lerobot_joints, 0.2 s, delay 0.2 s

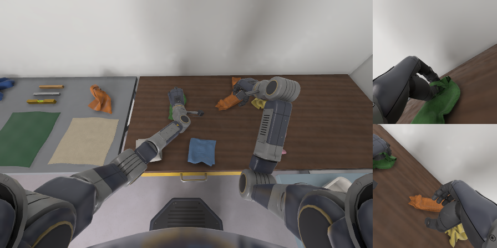R joints 6 26 6 99 15 -82 -21, 560 -230 964, 15 4 -99, 97 21 15, 45, tips 15 17 125, 21 77 125, 4 77 125, -12 77 122, -28 79 110. L joints -13 36 -35 34 -86 -46 119, 706 45 835, 74 12 -66, -65 -11 -75, 1, tips 12 -39 123, 21 -55 126, 5 -56 127, -13 -48 122, -28 -49 109. Torso joints 623. Base. Head 0 57. Camera 104 -1 1470, 54 0 -84, 0 -100 0
{"right_j1.pos": 6.1, "right_j2.pos": 25.7, "right_j3.pos": 6.1, "right_j4.pos": 99.4, "right_j5.pos": 15.2, "right_j6.pos": -82.4, "right_j7.pos": -21.0, "right_grip.pos": 47, "right_thumb_x.pos": 15.3, "right_thumb_y.pos": 16.7, "right_thumb_z.pos": 124.5, "right_index_x.pos": 20.7, "right_index_y.pos": 76.6, "right_index_z.pos": 125.5, "right_middle_x.pos": 3.9, "right_middle_y.pos": 76.5, "right_middle_z.pos": 125.1, "right_ring_x.pos": -12.5, "right_ring_y.pos": 76.6, "right_ring_z.pos": 121.7, "right_little_x.pos": -27.9, "right_little_y.pos": 78.6, "right_little_z.pos": 109.5, "left_j1.pos": -12.9, "left_j2.pos": 36.2, "left_j3.pos": -35.2, "left_j4.pos": 34.0, "left_j5.pos": -86.2, "left_j6.pos": -45.6, "left_j7.pos": 119.1, "left_grip.pos": 1, "left_thumb_x.pos": 12.2, "left_thumb_y.pos": -39.4, "left_thumb_z.pos": 123.5, "left_index_x.pos": 20.5, "left_index_y.pos": -55.1, "left_index_z.pos": 126.2, "left_middle_x.pos": 5.4, "left_middle_y.pos": -56.5, "left_middle_z.pos": 126.9, "left_ring_x.pos": -12.9, "left_ring_y.pos": -47.9, "left_ring_z.pos": 122.3, "left_little_x.pos": -28.0, "left_little_y.pos": -49.3, "left_little_z.pos": 109.2, "t1.pos": 622.6, "forward.pos": 0.0, "left.pos": 0.0, "turn_left.pos": 0.0, "pan.pos": -0.1, "tilt.pos": 57.4}

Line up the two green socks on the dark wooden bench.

{"right_j1.pos": 6.1, "right_j2.pos": 25.7, "right_j3.pos": 6.1, "right_j4.pos": 99.4, "right_j5.pos": 15.2, "right_j6.pos": -82.4, "right_j7.pos": -21.0, "right_grip.pos": 47, "right_thumb_x.pos": 15.2, "right_thumb_y.pos": 16.9, "right_thumb_z.pos": 124.5, "right_index_x.pos": 20.7, "right_index_y.pos": 76.5, "right_index_z.pos": 125.5, "right_middle_x.pos": 3.9, "right_middle_y.pos": 76.7, "right_middle_z.pos": 125.1, "right_ring_x.pos": -12.4, "right_ring_y.pos": 75.9, "right_ring_z.pos": 121.9, "right_little_x.pos": -27.8, "right_little_y.pos": 78.6, "right_little_z.pos": 109.5, "left_j1.pos": -12.6, "left_j2.pos": 34.8, "left_j3.pos": -36.3, "left_j4.pos": 35.1, "left_j5.pos": -88.2, "left_j6.pos": -47.3, "left_j7.pos": 120.6, "left_grip.pos": 0, "left_thumb_x.pos": 20.1, "left_thumb_y.pos": -76.6, "left_thumb_z.pos": 102.7, "left_index_x.pos": 19.3, "left_index_y.pos": -31.7, "left_index_z.pos": 114.9, "left_middle_x.pos": 5.2, "left_middle_y.pos": -41.4, "left_middle_z.pos": 119.4, "left_ring_x.pos": -12.7, "left_ring_y.pos": -47.1, "left_ring_z.pos": 122.0, "left_little_x.pos": -27.9, "left_little_y.pos": -49.3, "left_little_z.pos": 109.2, "t1.pos": 622.6, "forward.pos": -0.1, "left.pos": 0.0, "turn_left.pos": 0.0, "pan.pos": -0.1, "tilt.pos": 57.4}
